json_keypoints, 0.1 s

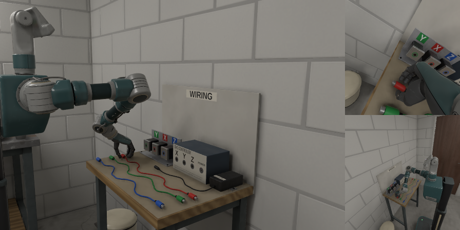R 500 42 16, 10 11 -99, 97 -21 8, 25, tips 15 29 124, 21 69 126, 4 69 126, -13 69 122, -28 72 109. Base. Camera -240 -1167 459, 66 74 -16, 75 -66 1
{"arm": {"points": [487.4, 28.2, 134.1, 477.6, 46.4, 13.8, 522.0, 36.9, 17.3], "thumb": [15.2, 28.8, 123.7], "index": [21.1, 69.4, 125.7], "middle": [3.9, 69.1, 125.7], "ring": [-12.6, 69.4, 121.6], "little": [-27.9, 71.7, 109.5]}, "base": [0.0, 0.0, 0.000]}

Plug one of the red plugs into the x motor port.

{"arm": {"points": [485.6, 28.1, 132.9, 477.0, 45.9, 12.6, 518.1, 37.1, 15.8], "thumb": [15.2, 29.8, 124.7], "index": [21.1, 63.4, 125.7], "middle": [3.9, 63.1, 125.7], "ring": [-12.6, 64.4, 121.6], "little": [-27.9, 66.7, 109.5]}, "base": [-0.1, 0.0, 0.000]}
